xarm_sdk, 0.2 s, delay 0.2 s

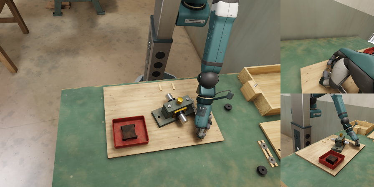R 34 -688 25, 40 -28 -87, -63 -77 -4, 13, tips 17 27 106, 17 67 107, 6 44 74. Base. Camera -306 -972 725, 7 57 -82, 100 -3 7
arm.set_servo_cartesian([34.4, -688.0, 24.8, -177.2, -29.1, -40.6])
arm.set_gripper_position(115)
arm.move_thumb(17.0, 27.4, 106.1)
arm.move_index(17.4, 67.1, 107.5)
arm.move_middle(6.1, 43.7, 74.5)
base.move(0.0, 0.0, 0.0)

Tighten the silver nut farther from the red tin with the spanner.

arm.set_servo_cartesian([32.6, -682.7, 19.4, -179.6, -28.4, -37.6])
arm.set_gripper_position(111)
arm.move_thumb(17.6, 26.9, 106.3)
arm.move_index(17.4, 67.0, 108.2)
arm.move_middle(6.1, 43.7, 74.8)
base.move(0.1, 0.0, 0.0)
